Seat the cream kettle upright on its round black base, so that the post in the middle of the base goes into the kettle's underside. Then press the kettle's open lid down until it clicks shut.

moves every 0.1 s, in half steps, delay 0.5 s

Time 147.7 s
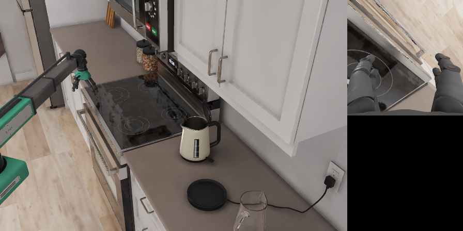C534 R356796754500600500405500532126t518426647i518574647m482574647r482426647e350735730

hold
Rt500498499i500503499m500503499r500497499
Rt500490495i500510495m500510495r500490495
Rt500481488i500520489m500520489r500480489
Rt500476483i500524484m500524484r500476484
Rt500481485i500520486m500520486r500480486
Rt500490491
Rt500497497
Rt500500499
Rt500501500i500499500m500499500r500501500
R511500492504506498500t500505504i500494503m500494503r500506503
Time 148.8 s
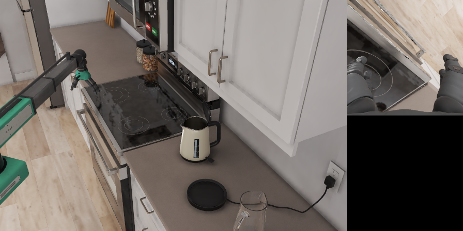C534 R356796754500600500405500532126t518408636i518591638m482591638r482409638e350735730

R528500480512518496500t500505504
R550498466519530492500t500505504i500496503m500496503r500504503
R568494453527540490500i500496503m500496503r500504503
R582488440534550491500i500499500m500499500r500501500
R593482428538558491500i500500499m500500499r500500499
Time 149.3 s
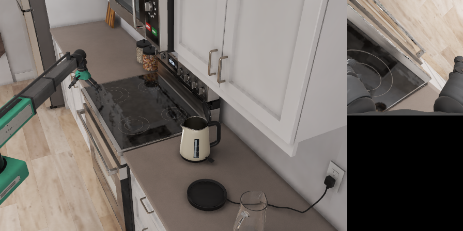C534 R356796754500600500405500532126t518399627i518602629m482602629r482398629e350735730

R594476422541560492500i500502499m500502499r500498499
R594470420542560493500
R590466418544558497500
R586462415545556499500
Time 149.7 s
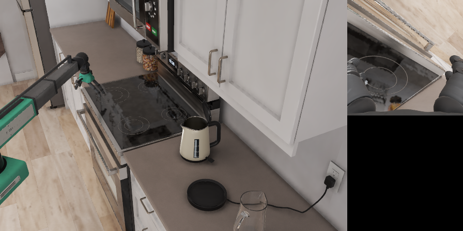C534 R367796747506599513414499552126t518405632i518595633m482595633r482405633e356735716

R583458413546554501500
R580456412545552503500
R576456409546552505500
R574454409547550507500
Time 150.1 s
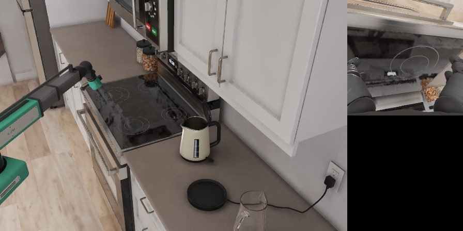C534 R388790731523591536445481582126t518405632i518596633m482596633r482404633e365735686

R571452408549548508500
R569450409550548509500
R566450408551546511500
R566452408552542513500
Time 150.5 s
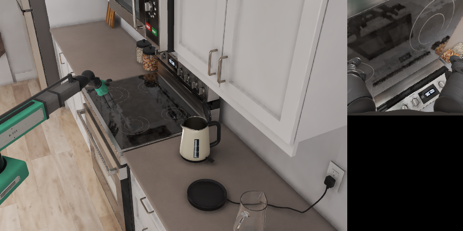C534 R407781713540576552482451585126t518405632i518596633m482596633r482404633e371735659

R567452405554542512500
R569452404555542514500
R570454406556538515500
R573458407559536516500
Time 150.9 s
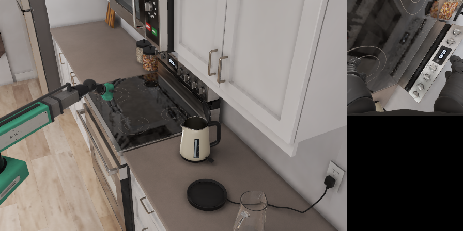C534 R424770692556558559515423562126t518405632i518596633m482596633r482404633e375735636

R573460407560536518500
R575464408560536518500
R580468407558534519500
R582472408558530519500
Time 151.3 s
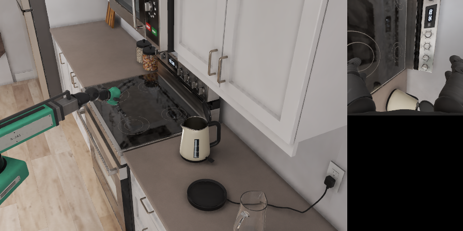C534 R440760671570540559538409517126t518405632i518596633m482596633r482404633e379735617

R585476409558530519500
R585480409558530519500
R585486409555528518500
R584488407552526517500
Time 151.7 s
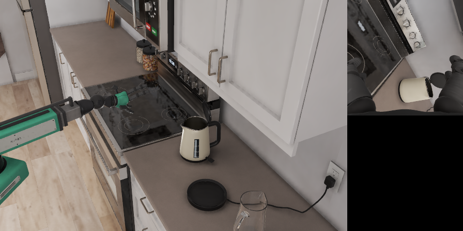C534 R456751650581526553549420466126t518405632i518596633m482596633r482404633e387735602

R576492414547524516500
R564496425541522512500
R548496441532518510500
R534498457522512507500
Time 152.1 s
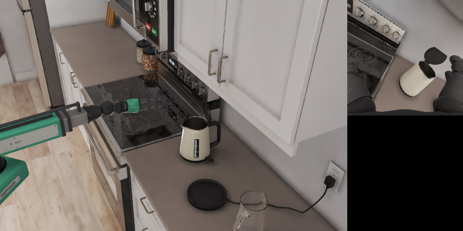C534 R475745630588517544546452425126t518405632i518596633m482596633r482404633e399735591

R520498474513508502500
R508500489
hold
R500500500500500500500
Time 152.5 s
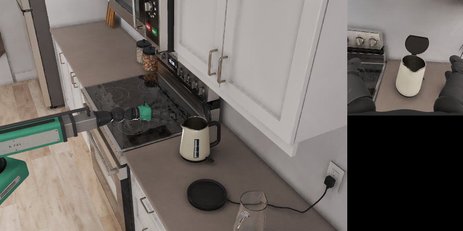C534 R492744611593514533535488407126t518405632i518596633m482596633r482404633e412735581

hold
hold
R500504500
R500516500e500514500
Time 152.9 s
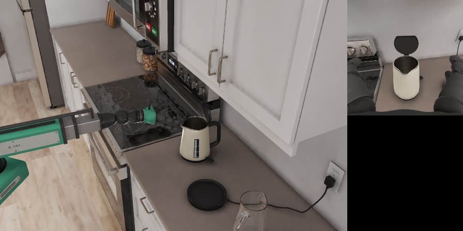C534 R497743605595514529529500404126t518405632i518596633m482596633r482404633e415735578

R500530500e500528500
R500542500e500538500
R500552500e503544501
R500558500e503544501
R500554500e503542501
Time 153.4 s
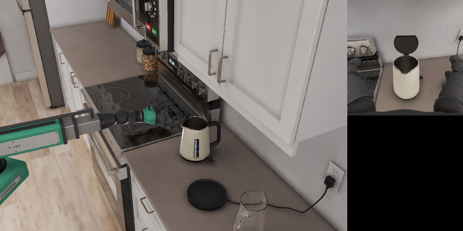C534 R497744605595514529529500404126t518405632i518596633m482596633r482404633e415735578

R500548500e500542500
R500546500e500542500
R500550500e500542500
R500550500e500542500
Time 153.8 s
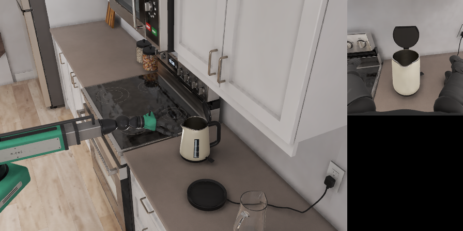C534 R497754605595515529529500404126t518405632i518596633m482596633r482404633e415743578

R500548500e500542500
R500546500e500542500
R500536500e500542500
R500522500e500528500
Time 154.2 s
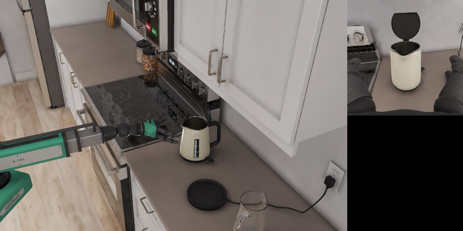C534 R497763605595515529529500404126t518405632i518596633m482596633r482404633e415753578

hold
hold
R522498507t500503503i500498501m500498501r500502501
R543500513t500505504i500496502m500496502r500504502
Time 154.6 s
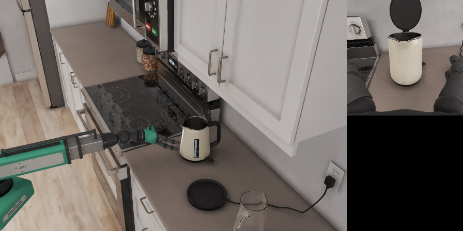C534 R497774605595515529529500404126t518405632i518596633m482596633r482404633e415763578

R560500518t500505504
R565500520t500505504i500496502m500496502r500504502
R570500521t500504503i500496502m500496502r500504502
R570500521t500504503i500496503m500496503r500504503
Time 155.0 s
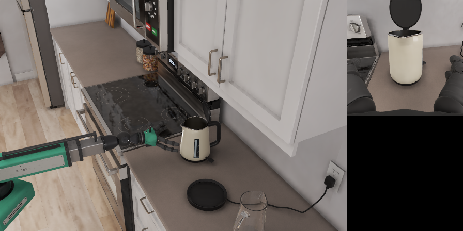C534 R497775605595514529529500404126t518405632i518596633m482596633r482404633e415767578

R562500519t500504503i500495504m500495504r500505504
R553500515t500504503
R540500511t500504503i500495504m500495504r500505504
R527500508t500504503i500494504m500494504r500506504
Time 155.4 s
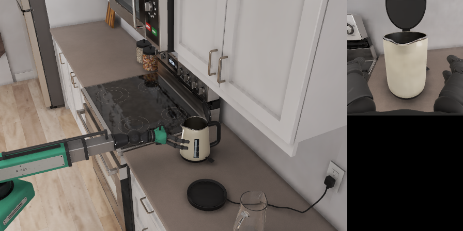C534 R511775609595514529529500404126t518411637i518591635m482591635r482409635e427767582

Rt500504502i500494504m500494504r500506504
R503500501t500504502i500493504m500493504r500507504
Rt500503502i500494504m500494504r500506504
Rt500502501i500494503m500494503r500506503
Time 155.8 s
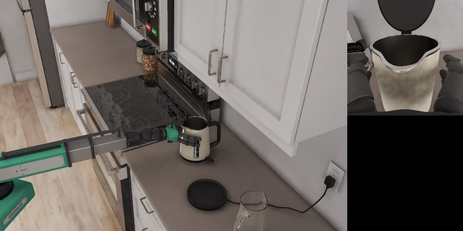C534 R524775613595514529529500404126t518416641i518586639m482586639r482414639e441767586

Rt500502501i500494502m500499500r500506502
Rt500503502i500493501r500507501
Rt500503502i500500501
Rt500504502i500502500r500500501
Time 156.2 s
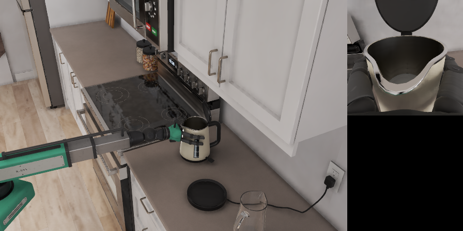C534 R526775614595514529529500404126t518421644i518579644m482579644r482421644e445767587

Rt500505501m500501500
Rt500505500
Ri500499500r500501500
Rt500503500r500501500
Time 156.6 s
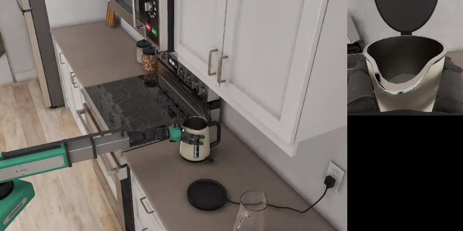C534 R526775614595514529529500404126t518424646i518573646m482578644r482428646e445767587

Rt500503500
hold
Rt500502500
Rt500502500
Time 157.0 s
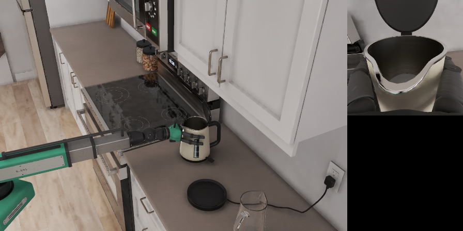C534 R526775614595514529529500404126t518430647i518577646m482580644r482426647e445767587

R500498500
R500488500t500499500m500497501r500501500e500488500
R500474500t500509503i500481506m500479507r500519505e500472500
R500462500t500522503i500462507m500460508r500539506e500462500
R500462500t500532502i500448504m500447505r500553502e500460500
R501468502t500531501i500456503m500453504e503470501
R497480499m500455504r500550502e500486500
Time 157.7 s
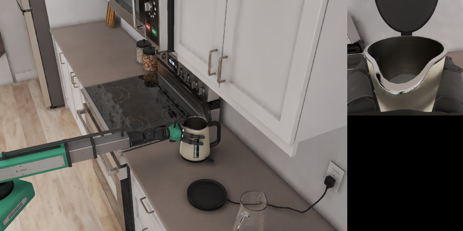C534 R526775614595514529529500404126t518434647i518576645m482580644r482426646e445767587

R497488499
Rt501531501
hold
hold
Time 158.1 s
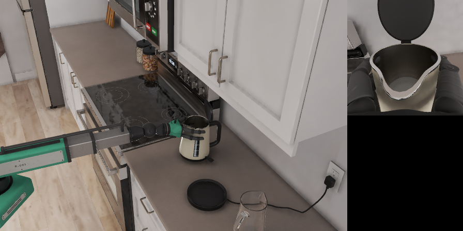C534 R527768614595515529529500404112t518438648i518565649m482569647r482433648e445760587

hold
R497484499e499494498
R497474499e499482498
R496470497e499478498
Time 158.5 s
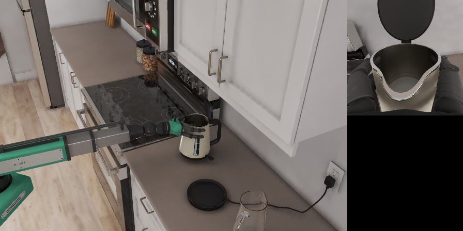C534 R526766614595515529529500404112t518438648i518566648m482569647r482434648e445757587

R498480496
hold
hold
R497494499
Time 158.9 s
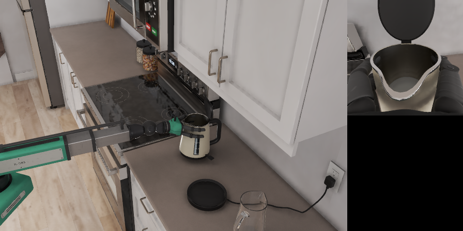C534 R527766614595514529529500404112t518438648i518566648m482569647r482434648e445757587

hold
R496494497499500498500
R499494485
R501494468501502497500
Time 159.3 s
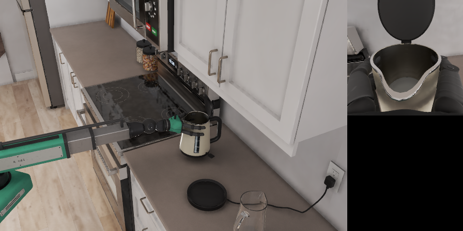C534 R527763614595514529529500404112t518438648i518566648m482569647r482434648e445754587

R504494448502504499500
R505496436499506498500i500459503
R508496421499508498500
R508494409499508498500
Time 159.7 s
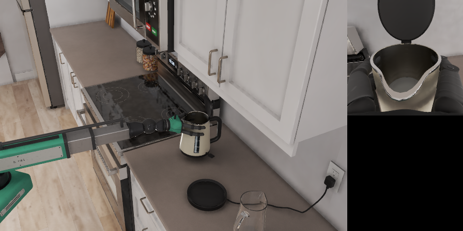C534 R527763614595514529529500404112t518438648i518566648m482569647r482434648e445754587

R508494400499508498500
R509494398500508500500
R512496399502510499500
R512496399501510497500
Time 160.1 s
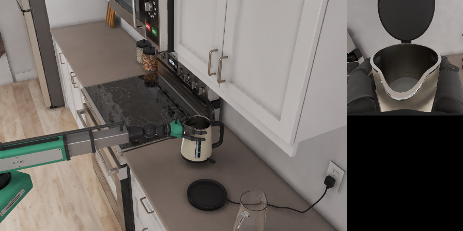C534 R528763602596514525526500403112t518438648i518566648m482569647r482434648e445754580

R509496398499508498500
R508494396499508498500
R509494402499510498500
R509494411499508498500
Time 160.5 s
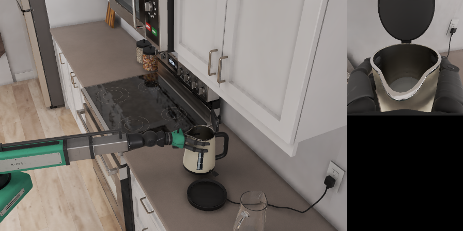C534 R531762580597515519520500402112t518438648i518566648m482569647r482434648e446753565

R507494424501506497500
R504494435502506499500
R503496451500506500500i499459503m499456504r499550501
R503496467
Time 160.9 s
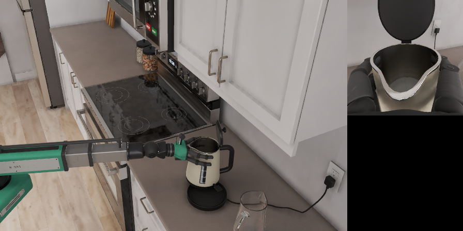C534 R533763558598514513513500401112t518438648i518566648m482569647r482434648e448754549

R500494482499502498500
R497494495
hold
hold
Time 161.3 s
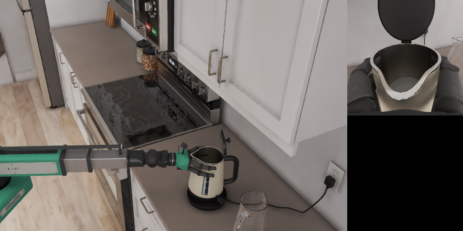C534 R535763542599514508508500400112t518438648i518566648m482570647r482434648e449754537

hold
hold
R496494500
hold
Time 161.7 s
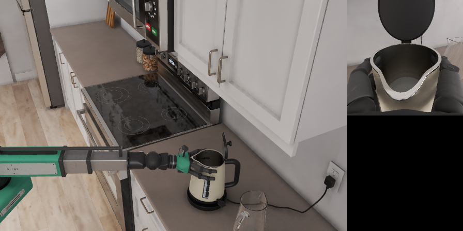C534 R536763538599514507507500400112t518438648i518566648m482570647r482434648e450754534

Rt501532501i499460503m499456504r499550501
hold
hold
R496498502
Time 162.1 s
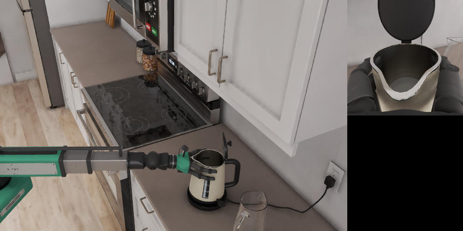C534 R536763538599514507507500400112t518438648i518566648m482570647r482434648e450754534

R496508502e498514501
R496518502e498526501
R497522499e500528500
R497512499e500518500
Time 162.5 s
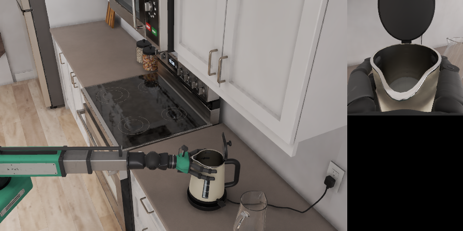C534 R536762538599514507507500400112t518438648i518566648m482570647r482434648e450754534

hold
hold
Rt500528502i499463504m499460505r499545502
R501506502499500503500t500513502i500484504m500482505r500520504
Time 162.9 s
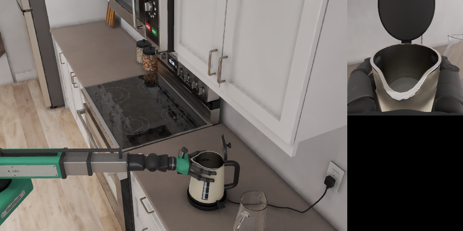C534 R536765538599514507507500400112t518438648i518566648m482570647r482434648e450756534

Rt500499500i500500501m500500501r500500501
R500504500t500498500i500501500m500501500r500498500
Rt500497500i500502500m500502500r500498500
Rt500497501i500502500m500502500r500498500
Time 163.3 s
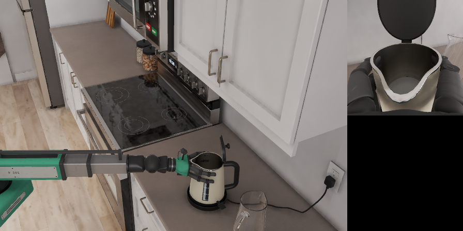C534 R535766538599513507507500400112t519438648i518567648m482570647r482434648e449759534

Rt500489498i500508497m500506497r500492496
R498502501t500487496i500509496m500506497r500490495
R491502500t500490496i500509495m500506497
R479500500t500497498i500503498m500501500r500497499
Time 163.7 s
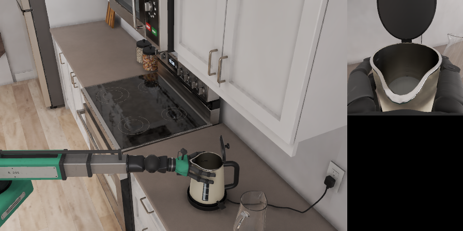C534 R535767538599513507507500400119t519435648i518570648m482574646r482431648e449758534

R467500497i500498501m500498501
R460500497
R462500497i500498501
R470500498r500501500
